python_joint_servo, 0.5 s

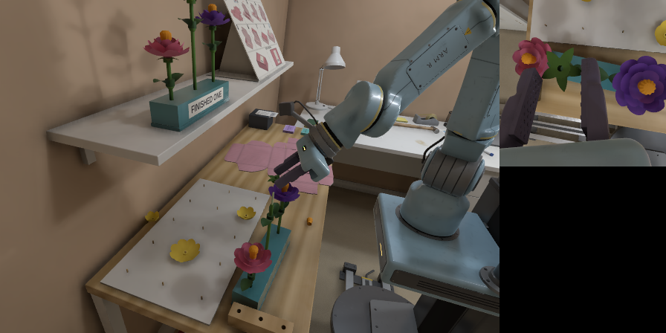R joints -65 12 -25 123 113 -17 96, 465 295 267, 68 19 -70, 28 -96 0, 36. Torso joints 481. Base. Camera 390 753 535, 25 -83 -50, -95 -32 6
arm.servo_j([-1.134, 0.205, -0.432, 2.143, 1.977, -0.293, 1.671])
arm.gripper.move(0.036)
torso.move(0.481)
base.move(0.000, 0.000, 0.000)

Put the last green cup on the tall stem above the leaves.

arm.servo_j([-1.161, 0.233, -0.459, 2.151, 1.891, -0.274, 1.768])
arm.gripper.move(0.031)
